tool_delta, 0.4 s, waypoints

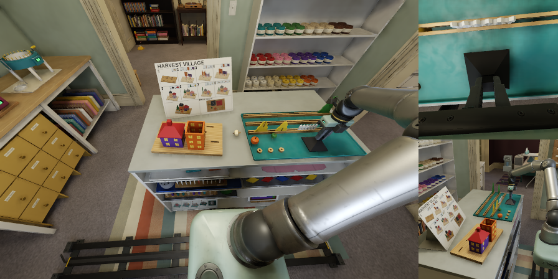R 538 519 429, 0 100 0, 100 0 6, 17. Base. Head -2 51. Camera 589, 0 78 62, 100 0 0

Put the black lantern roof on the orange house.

R502467467500500501483 B500500500
